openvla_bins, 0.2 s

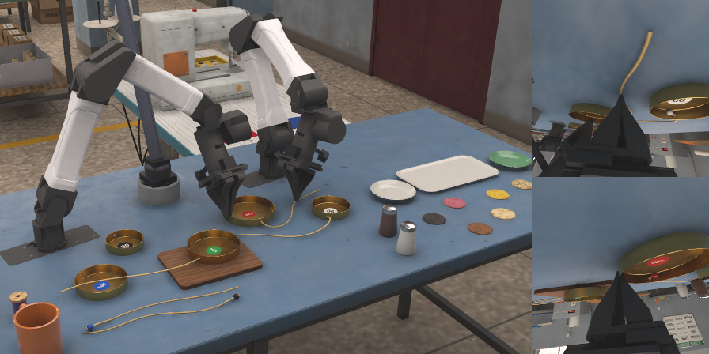R -88 85 1607, 35 93 -10, 80 -24 55, 2. L 76 47 1701, -31 95 3, 78 27 -57, 0. Camera 782, 1 -90 -43

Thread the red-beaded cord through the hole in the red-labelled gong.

128 128 128 128 128 128 0 128 128 128 128 128 128 82
